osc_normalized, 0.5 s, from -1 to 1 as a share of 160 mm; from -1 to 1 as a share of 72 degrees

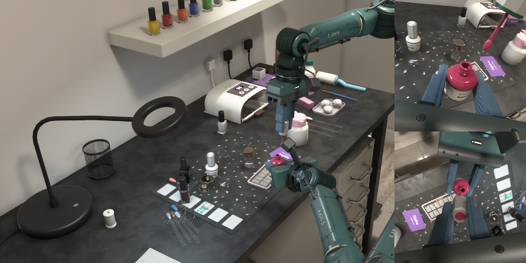R 448 145 223, 1 15 -99, 10 98 15, 19. L 461 156 109, 81 -48 -33, -50 -87 1, 34. Camera -98 1028 824, 60 -62 -50, -75 -65 -8

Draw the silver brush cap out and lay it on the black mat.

[0.009, -0.007, -0.151, 0.250, 0.079, -0.340, 0.99, 0.333, 0.454, -0.196, 0.000, 0.002, 0.038, 1.00]
